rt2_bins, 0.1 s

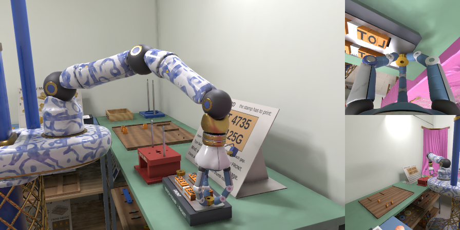R 413 -478 59, -9 0 -100, -12 -99 1, 22, tips 0 -19 144, 15 9 144, -18 11 145. Base. Camera 95 -1128 422, 32 93 -18, 94 -33 -3

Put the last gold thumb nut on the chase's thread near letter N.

0 128 128 128 128 127 87 243 128 128 128 128 128 128 129 128 127 128 128 128
